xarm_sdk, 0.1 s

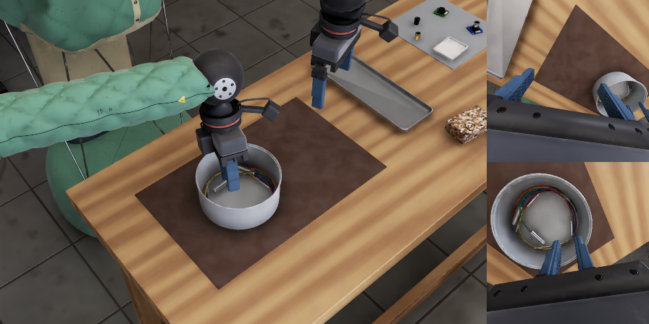R 753 -117 96, 20 -7 -98, 92 -33 21, 24. L 748 132 178, 0 0 -100, 36 -93 0, 110. Camera 1296 -510 922, -51 40 -76, 63 77 -2
right.set_servo_cartesian([753.0, -117.1, 96.1, 167.8, -0.1, 70.2])
right.set_gripper_position(185)
left.set_servo_cartesian([748.2, 131.6, 177.9, -179.9, 0.2, 20.9])
left.set_gripper_position(850)

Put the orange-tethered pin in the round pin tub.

right.set_servo_cartesian([751.9, -107.9, 156.8, 172.4, -0.1, 70.2])
right.set_gripper_position(494)
left.set_servo_cartesian([748.4, 131.5, 178.5, -179.9, 0.1, 20.9])
